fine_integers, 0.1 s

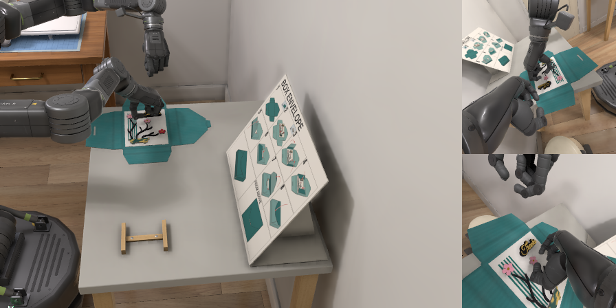R 528 119 20, 0 0 -100, 91 42 0, 11, tips 17 28 107, 18 64 108, 6 45 63, -10 42 56, -22 41 51. L 521 265 87, -13 -7 -99, -27 96 -3, 7, tips 17 -31 106, 18 -63 107, 6 -43 74, -10 -40 66, -22 -40 60. Base. Camera 704 -1261 1042, 5 76 -64, 100 -3 4
52754,11882,2042,-16848,-26507,-12,1111,1743,2850,10679,1789,6397,10787,636,4524,6326,-1000,4216,5622,-2160,4115,5094,52143,26468,8718,4002,-29788,794,666,1747,-3134,10588,1779,-6267,10745,637,-4334,7437,-991,-4041,6631,-2160,-3953,5993,0,0,0

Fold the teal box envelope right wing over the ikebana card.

52726,11948,3338,-16840,-26503,4,1000,1743,2965,10677,1791,6419,10786,636,4462,6955,-998,4043,6196,-2153,3945,5561,52143,26465,8699,4003,-29786,792,684,1749,-3164,10573,1729,-6286,10747,633,-4335,7450,-1005,-4064,6565,-2141,-3952,6003,-5,4,-2
